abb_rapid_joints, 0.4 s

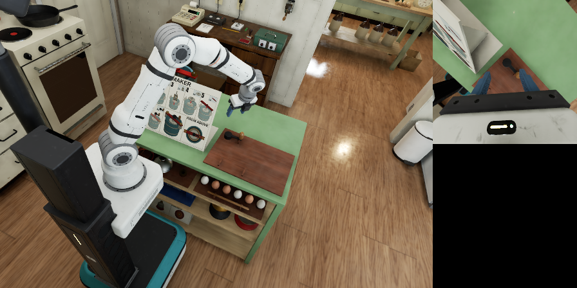R joints 38 26 99 22 57 -101, 521 -273 999, 18 25 -95, 77 -64 -2, 64. Torso joints 484. Base. Camera -371 -485 1751, 65 20 -73, 41 -91 11
MoveAbsJ [38.0,26.2,99.4,21.6,57.0,-100.7], vmax, fine, tool0;
g_MoveTo 63.8;
Set_torso [484.0];
Set_base [0.0,0.0,0.0];

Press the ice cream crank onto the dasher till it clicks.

MoveAbsJ [37.9,36.0,100.0,24.4,49.7,-114.6], vmax, fine, tool0;
Set_base [-0.1,0.0,0.0];
